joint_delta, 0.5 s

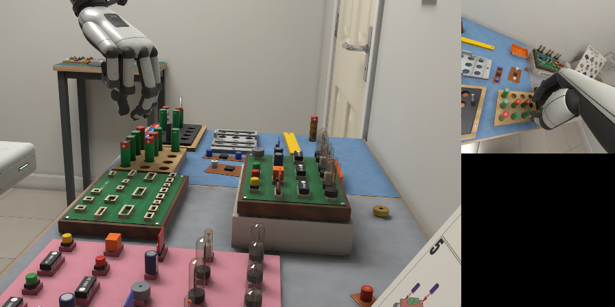R joints -3 -20 131 -42 47 39, 499 -31 128, 0 1 -100, 86 -50 0, 24, tips 21 44 177, 34 89 178, 9 89 178, -14 57 94, -30 56 84. Torso joints 366. Base. Camera 769 -942 338, -8 95 -31, 100 9 4

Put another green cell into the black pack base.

R577509537543412456501t500500500i500500500m500500500r500500499l500500500 B500500500
